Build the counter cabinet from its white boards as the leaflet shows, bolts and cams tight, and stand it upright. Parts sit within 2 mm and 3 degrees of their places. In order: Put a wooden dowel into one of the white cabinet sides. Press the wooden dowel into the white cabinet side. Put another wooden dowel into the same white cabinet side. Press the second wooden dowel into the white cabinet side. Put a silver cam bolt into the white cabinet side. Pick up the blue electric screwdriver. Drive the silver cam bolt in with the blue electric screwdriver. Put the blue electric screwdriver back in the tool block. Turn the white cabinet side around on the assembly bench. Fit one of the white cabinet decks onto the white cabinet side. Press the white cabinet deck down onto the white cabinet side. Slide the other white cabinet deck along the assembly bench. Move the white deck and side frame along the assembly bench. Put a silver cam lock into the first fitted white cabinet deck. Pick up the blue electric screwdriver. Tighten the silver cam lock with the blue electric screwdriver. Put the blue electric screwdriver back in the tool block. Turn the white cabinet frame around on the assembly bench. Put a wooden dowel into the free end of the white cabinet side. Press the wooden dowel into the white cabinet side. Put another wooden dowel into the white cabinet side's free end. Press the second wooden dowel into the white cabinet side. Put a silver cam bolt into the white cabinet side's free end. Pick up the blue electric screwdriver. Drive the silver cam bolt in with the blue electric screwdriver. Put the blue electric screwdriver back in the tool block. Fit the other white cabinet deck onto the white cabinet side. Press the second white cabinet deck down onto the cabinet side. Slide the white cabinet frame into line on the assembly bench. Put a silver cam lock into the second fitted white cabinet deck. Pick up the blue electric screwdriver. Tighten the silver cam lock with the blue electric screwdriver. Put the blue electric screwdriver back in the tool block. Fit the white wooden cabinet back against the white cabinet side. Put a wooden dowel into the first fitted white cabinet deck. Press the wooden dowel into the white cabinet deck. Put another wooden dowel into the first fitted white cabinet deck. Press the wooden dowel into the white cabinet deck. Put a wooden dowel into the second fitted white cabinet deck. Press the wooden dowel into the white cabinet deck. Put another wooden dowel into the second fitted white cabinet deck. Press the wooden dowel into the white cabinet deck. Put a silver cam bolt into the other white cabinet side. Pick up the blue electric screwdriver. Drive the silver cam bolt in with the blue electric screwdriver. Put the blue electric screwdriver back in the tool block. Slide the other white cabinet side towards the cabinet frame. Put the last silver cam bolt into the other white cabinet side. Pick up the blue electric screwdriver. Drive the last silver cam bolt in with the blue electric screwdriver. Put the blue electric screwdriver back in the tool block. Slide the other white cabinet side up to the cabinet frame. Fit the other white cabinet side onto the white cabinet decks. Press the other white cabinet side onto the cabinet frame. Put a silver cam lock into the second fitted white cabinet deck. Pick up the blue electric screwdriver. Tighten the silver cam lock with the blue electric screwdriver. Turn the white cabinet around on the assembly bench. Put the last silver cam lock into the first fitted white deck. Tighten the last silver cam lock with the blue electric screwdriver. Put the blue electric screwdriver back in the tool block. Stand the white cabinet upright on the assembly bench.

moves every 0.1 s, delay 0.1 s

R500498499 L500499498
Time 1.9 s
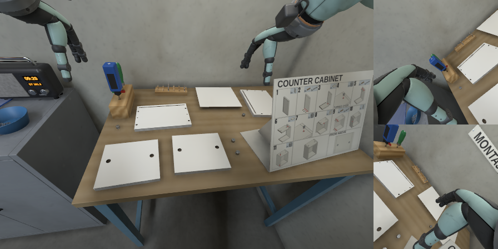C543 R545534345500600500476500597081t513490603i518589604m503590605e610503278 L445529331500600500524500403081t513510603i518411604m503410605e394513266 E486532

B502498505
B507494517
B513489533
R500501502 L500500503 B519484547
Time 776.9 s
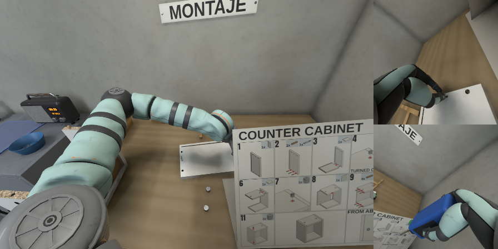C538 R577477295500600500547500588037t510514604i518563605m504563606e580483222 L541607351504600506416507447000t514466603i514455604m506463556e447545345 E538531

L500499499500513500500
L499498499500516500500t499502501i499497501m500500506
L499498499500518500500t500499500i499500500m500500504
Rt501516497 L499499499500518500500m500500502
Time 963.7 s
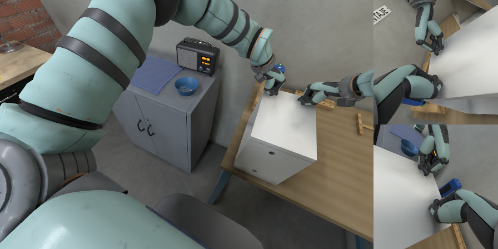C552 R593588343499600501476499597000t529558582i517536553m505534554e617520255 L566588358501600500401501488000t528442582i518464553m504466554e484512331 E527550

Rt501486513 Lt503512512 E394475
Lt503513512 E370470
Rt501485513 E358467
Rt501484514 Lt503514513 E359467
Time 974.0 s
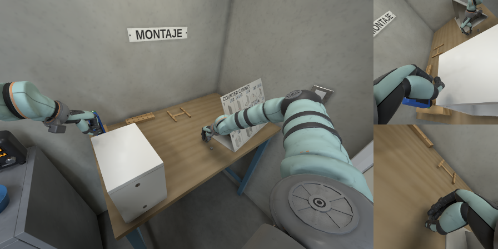C538 R531636403498600503456496590008t512527604i520547605m505549605e579545339 L426581345501600501464502407000t529446586i518465553m504466554e411507256 E465535

R499489498
Rt501505499
hold
hold
R500484498 L500484498
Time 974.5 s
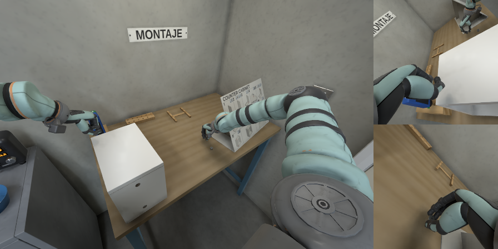C538 R531634403498600503456496590008t512527604i520547605m505549605e579543338 L426581345501600501464502407000t529446586i518465553m504466554e411507257 E465535

R500471498i500497499e501482497 L500472498
R500478497m500498499e499485498 L500478497
hold
R499498499t501505498
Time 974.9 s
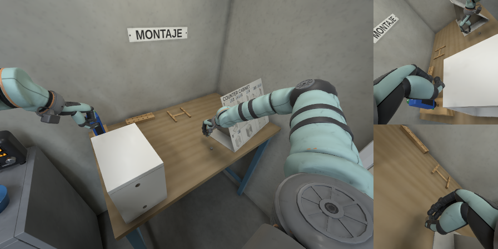C538 R531626403498600503456496590008t513528604i521547605m505549605e580537337 L426574345501600501464502407000t529446586i518465553m504466554e412504255 E465535

L500499500
hold
hold
B495498504
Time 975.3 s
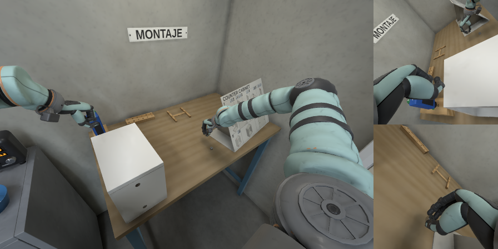C538 R531627403498600503456496590008t513528604i521547605m505549605e580537337 L426574345501600501464502407000t529446586i518465553m504466554e412504255 E465535

B485494511
B473490519
B463487525
B455483531
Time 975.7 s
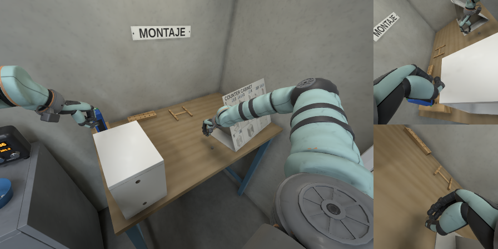C538 R532627402499600503456497590008t513528604i521547605m505549605e584537334 L427574344502600501464501407000t529446586i518465553m504466554e416503250 E465535

B448480536
B443478540
B440477542
B440476543
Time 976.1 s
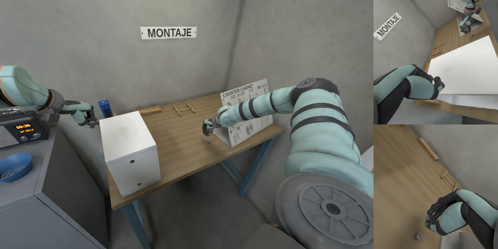C538 R531626403498600503456496590008t513528604i521547605m505549605e582537336 L426573345501600501464502407000t529446586i518465553m504466554e415504252 E465535

B441476542
B444478539
B449481536
B457483531
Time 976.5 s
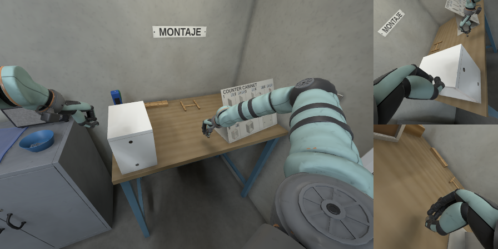C538 R531626403498600503456496590008t513528604i521547605m505549605e580537337 L426573346501600502464502407000t529446586i518465553m504466554e413504253 E465535

B466487524
Rt502505499i499496499m500497499 B476491517
B486495510
hold
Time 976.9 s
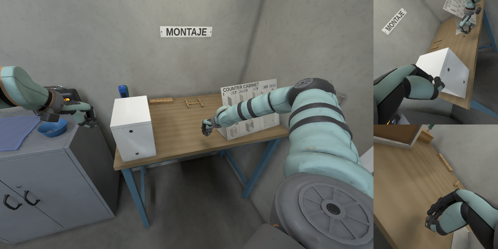C538 R530626404498600503456496590008t513528604i521547605m505549605e578537338 L425573346501600502464502407000t529446586i518465553m504466554e411505256 E465535

hold
hold
hold
hold
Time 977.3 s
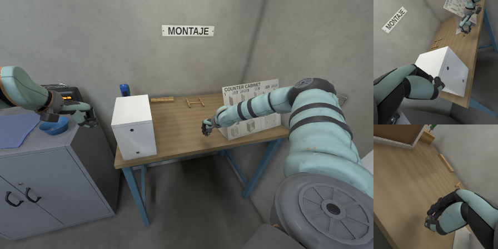C538 R531627403499600503456497590008t514527604i521547605m505548605e581537336 L426574345501600501464502407000t529446586i518465553m504466554e413504254 E465535

hold
hold
hold
hold
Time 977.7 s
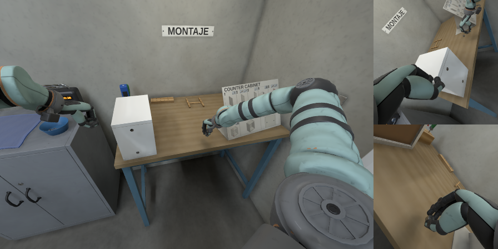C538 R531626403498600503456496590008t514527604i521547605m505548605e580537337 L426573345501600501464502407000t529446586i518465553m504466554e412504255 E465535

R498493497503499501500
R497486495506497503500
R494481492508496505500
R490480489509495506500
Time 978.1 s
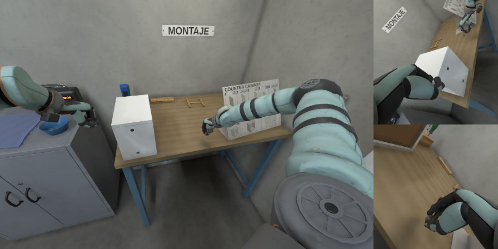C538 R530623402495599509454490588008t514527604i521547605m505548605e585537334 L426574345501600501464502407000t529446586i518465553m504466554e413504254 E465535

R487480487510495506500
R484480487511495506500
R480480485511495507500
R478480483512495508500
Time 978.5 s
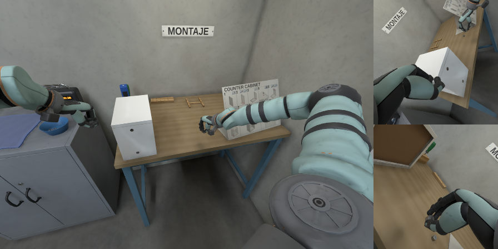C538 R523615398485596523449472582008t514527604i521547605m505548605e591539330 L426574345501600501464502407000t529446586i518465553m504466554e412504255 E465535

R474480479514495509500
R469479475515496511500
R463479472516496513500
R459480470517497514500t500506498i499497499m500499499e492518509
